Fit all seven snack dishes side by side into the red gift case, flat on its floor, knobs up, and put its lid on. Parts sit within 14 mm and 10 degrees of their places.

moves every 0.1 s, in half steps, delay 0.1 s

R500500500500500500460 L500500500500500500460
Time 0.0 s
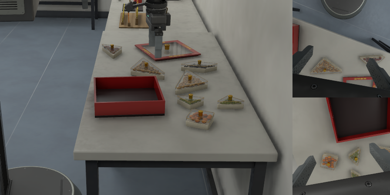C523 R507614614500600500485500599110e463525577 L438599713500600500485500599110e429482755

R499502508500498500460 L502504505500494500460
R498508521500494500460 L505510513500486500460
R498516547500486500460 L512524529500468500460
R496526576500478500460 L520538545500450500460
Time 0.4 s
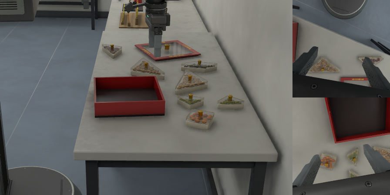C523 R507615617500600500482500598080e463525578 L439601714500600500478500598085e430483755

R495534600500472500465 L527550559500432500461
R493540612500470500500e544512577 L533556568500424500500e550552558
R493540616500468500500e545512586 L531558571500420500500e558572580
R493540616500468500500e542516591 L529558571500420500500e558586596
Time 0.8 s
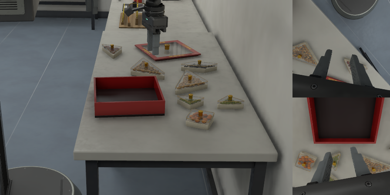C523 R506622636500600500463500593038e471527589 L444611726500600500436500577038e438490763

R492540618500466500500e540522597 L529560571500420500500e549594601
R492542618500466500500e535524599 L529560571501420498500e537598600
R492542618500466500500e529528603 L528560572501418498500e525600601
R492542618503468499500e523528605 L527558572501418498500e512598596
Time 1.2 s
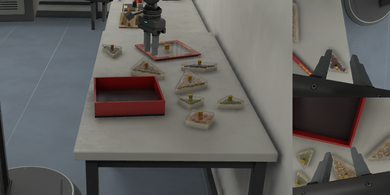C523 R504631660500600499443500582038e479531609 L450623740500600500405500531038e448508783

R491540615503468499500 L525558571500420500500e501588587
R492540614500468500500 L525558571502420501500e493586579
R492540614500468500500 L525558571503420499500e486580574
R491542615500466500500 L524560573501418498500
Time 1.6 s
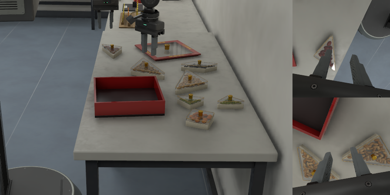C523 R503639683500600500426500567038e483537631 L455635754499600500403499476038e449527801

R493540612501468498500 L525556571501422498500e473570569
R493536605501470498500 L521552565500428500500e471568559
R495528585501476498500 L515542552500442500500
R496520557500484500500 L511530535501460498500
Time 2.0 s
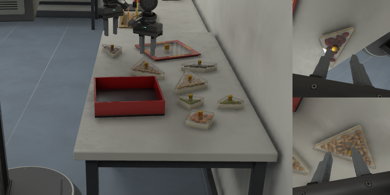C523 R501647705500600500413500550038e481544653 L460646768499600500428499430038e444542815

R499510528502492501500 L508512516501478498500
R499504508502496501500 L501504503
R500500500
hold
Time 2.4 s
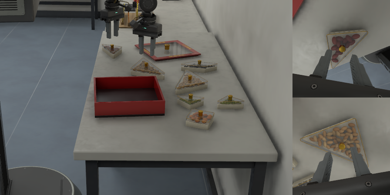C523 R501649710500600500410500544038e478548661 L461649771500600500439500421038e441546819

hold
R499518502
R499538502 L500500500
R497552501e501548507
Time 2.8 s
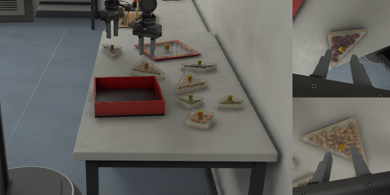C523 R501651711500600500410500544038e478549661 L461649771500600500439500421038e441546819

R499550502e498548506
R500538500
R500524500
R498510499
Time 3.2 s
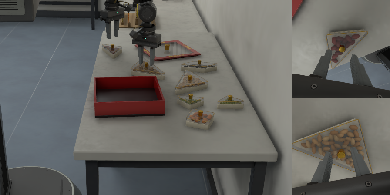C523 R501660711500600500410500544038e478557663 L461649771500600500439500421038e441546819

R498504499
hold
hold
R500500500500500500471
hold
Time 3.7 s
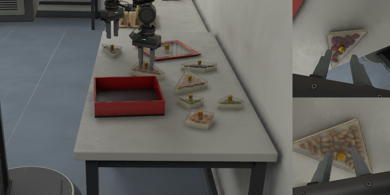C523 R500661711500600500410500544038e478558663 L461649771500600500439500421038e441546819

hold
hold
hold
hold
R500490500500500500494
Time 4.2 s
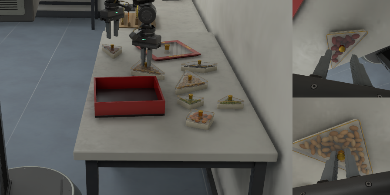C523 R500661711500600500410500544015e478558663 L461649771500600500439500421038e441546819

R500472500
R500446500
R499422497
R494416484500492500500
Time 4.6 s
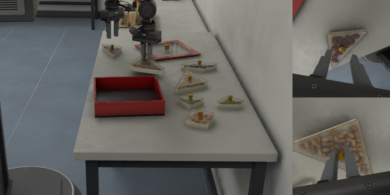C523 R501654711500600500410500544015e479555662 L461649771500600500439500421038e441546819

R488426462500478500500
R478452432500458500500e513436427
R472476402500440500500e514446408
R464494379500430500500e511456394
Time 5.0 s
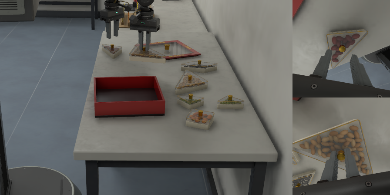C523 R498641702500600500403500526015e480542653 L461649772500600500439500421038e441546819

R461498371499424502500e507464390
R459500370499422502500e501474388
R459500370500422500500e497490377
R459506375500424500500e493512371
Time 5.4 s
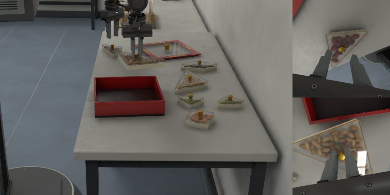C523 R490641676500600500404500474015e482535631 L461649771500600500439500421038e441546819

R461512384500430500500e488526378
R469518403497440501500e487540395
R480516433497460501500
R488510462498476499500
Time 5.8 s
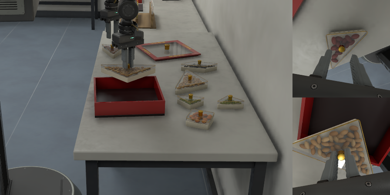C523 R483644655500600500425500434015e480539606 L461649771500600500439500421038e441546819

R495504487500490500500
hold
hold
hold
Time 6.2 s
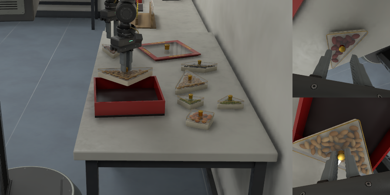C523 R482645652500600500430500429015e479541601 L461649772500600500439500421038e441546819

R501504498
R501508498
R500518500
R500526500
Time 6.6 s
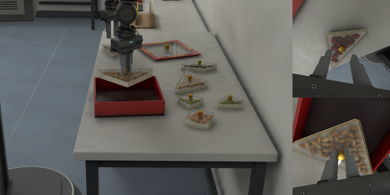C523 R482646652500600500429500429015e479542601 L461649771500600500439500421038e441546819

R500532500
R500534500
R499534502
R498532506
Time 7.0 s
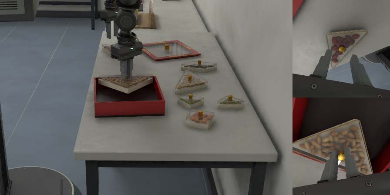C523 R482653652500600500429500429015e480547602 L461649771500600500439500421038e441546819

R500524506
R500518506e502524505
R498510504e500522496
R499506502e499522493
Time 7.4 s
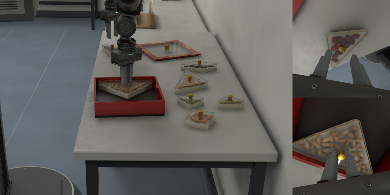C523 R482658653500600500430500429015e481552603 L461649771500600500439500421038e441546819

R501502498
hold
R498500499
hold
hold
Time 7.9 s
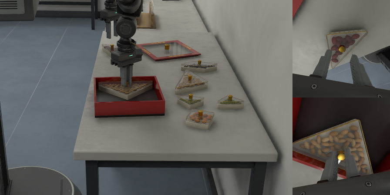C523 R482659653500600500429500429015e481555602 L461649771500600500439500421038e442546819

hold
R500500500500500500523
hold
hold
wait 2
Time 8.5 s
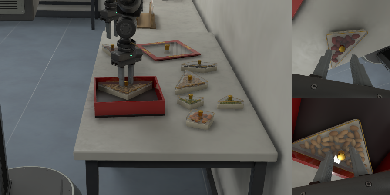C523 R482659653500600500430500429038e481555603 L461649771500600500439500421038e442546819

hold
R500496500 L500502500
R500482500 L498518499
R500462500 L499538497
R499440497 L498550499
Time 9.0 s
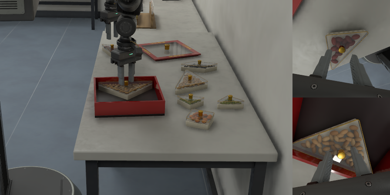C523 R482656653500600500430500429038e481554602 L461651771500600500439500421038e442546818

R497430497 L498548499
R498444495 L498536499
R497466497 L499524497
R499486497
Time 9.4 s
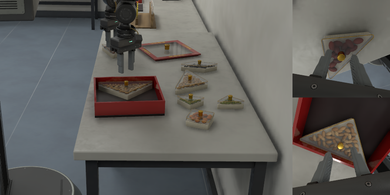C523 R482645652500600500429500429038e479545600 L461659771500600500439500421038e443554817

L500504500
hold
hold
hold
R498498488 L500500500500500500471
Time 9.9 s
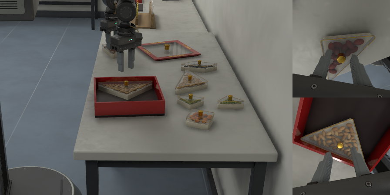C523 R482644652500600500429500429038e479544599 L461661771500600500439500421038e443555817

R496500472 L500496500
R495500444e480494450 L500480500
R492500421 L501460498
R490498409 L500434496
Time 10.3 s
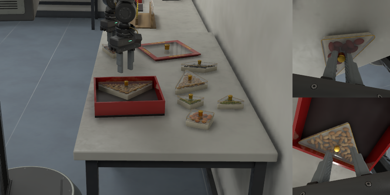C523 R482644647500600500429500429038e477544594 L461659771500600500439500421015e443554817

R489500411 L499418491500504500500
R492500432 L497422477502516501494
R495500455 L495440455502532501500e520448463
R500500480 L494466426500552500500e540466436
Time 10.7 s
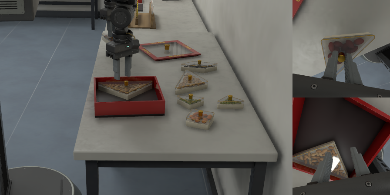C523 R480644630500600500429500429038e469544578 L461645769500600500436500423015e442544818

R501500492 L493488402500568500500
L491498386499578502500
L489500381499580502500
L489500381500580500500
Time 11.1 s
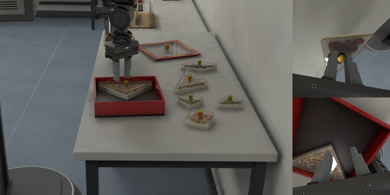C523 R480644627500600500430500429038e467544576 L459641751500600501410500457015e452540802

L487500380498580499500e542496379
L488500382498580499500
L490498383500580500500
L488498382500580500500
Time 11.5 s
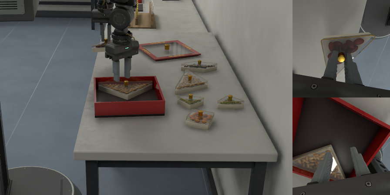C523 R480644627500600500430500429038e467544576 L457641727500600500401500512015e461539779

L488498382499580502500
L490498390497576501500
L489500400498568499500
L493500428498550499500
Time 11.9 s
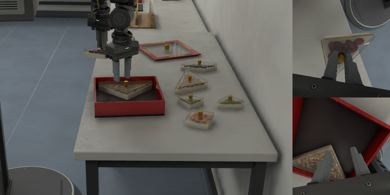C523 R480644627500600500429500429038e467544576 L455641704499600500422499563015e463539755

L496500453500534500500
R499500502 L498498478500516500500
hold
hold
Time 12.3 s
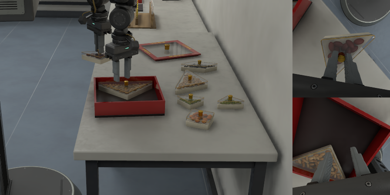C523 R480644627500600500429500429038e467544576 L454641693500600500441500581015e462539744

hold
hold
B501500497
B504500490
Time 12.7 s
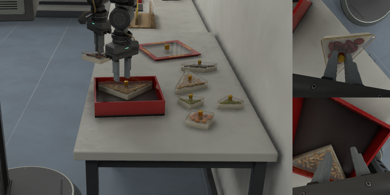C523 R480644627500600500430500429038e467544576 L454641693500600500441500581015e462539744

B508500479
R501500498 B512500467
L502500496500502500500 B516499456
R500502496 B520499447
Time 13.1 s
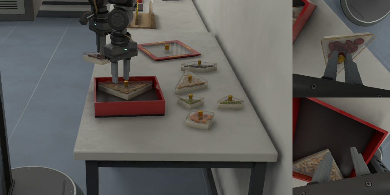C523 R479644621500600500425500433038e464544570 L457641688500600500446500584015e468539739

B523499440
R499500497500502500500 B526498433
R500500500 B527498428
B528498425
